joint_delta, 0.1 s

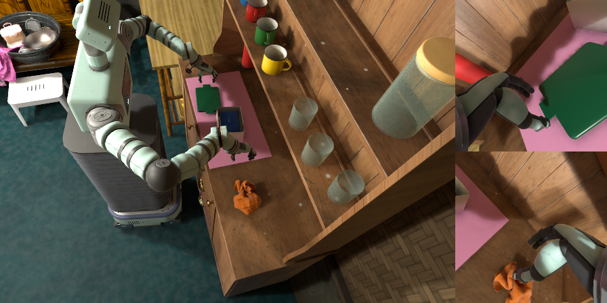R joints 98 74 -104 113 74 -55 82, 518 -251 167, 2 -7 -100, 99 13 1, 53, tips 13 7 104, 18 72 105, 3 72 105. L joints 15 62 -27 127 56 -83 81, 411 275 53, 0 -7 -100, -100 -4 0, 54, tips 13 -6 105, 17 -72 106, 3 -73 105. Torso joints 320. Base. Camera 329 -838 1234, 11 50 -86, 99 -9 7

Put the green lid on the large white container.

R518436509537496419623501t500500500i500500500m500500500 L494502501498495509494501t500500500i500500500m500500500 B500500500
